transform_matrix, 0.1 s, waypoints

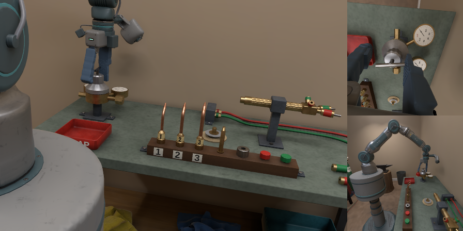R 643 -173 126, 1 0 -100, 83 -56 1, 72. Camera -398 -164 404, 91 -22 -36, -20 -98 9
matrix: 0.565 0.825 0.007 0.643 0.825 -0.565 -0.001 -0.173 0.003 0.006 -1.000 0.126; gripper: 0.072

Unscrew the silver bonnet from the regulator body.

matrix: 1.000 -0.017 0.009 0.620 -0.017 -1.000 0.000 -0.178 0.009 0.000 -1.000 0.126
